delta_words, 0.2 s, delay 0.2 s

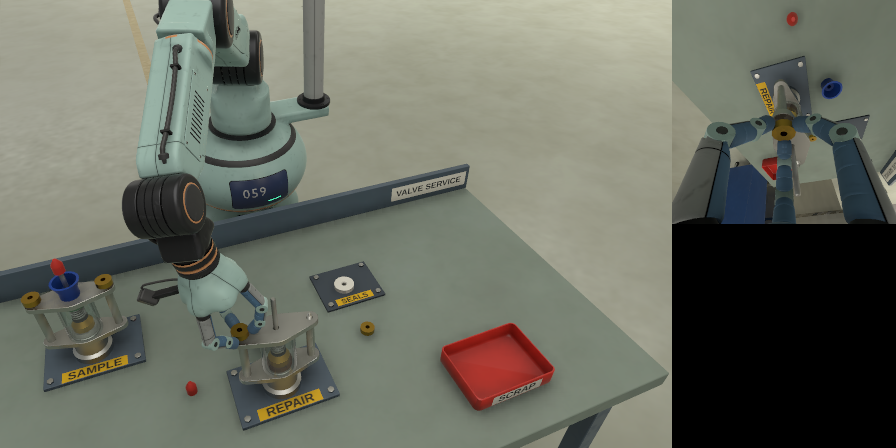R -147 596 511, 22 97 8, 36 -16 92, 23, tips 0 -20 145, 16 10 145, -17 10 147. Base. Camera 1566, 0 61 79, 100 0 0

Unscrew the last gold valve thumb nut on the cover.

R down 2 tipaway 10 cw 40 tipleft 2 open 9t500496500i503502500m496502500
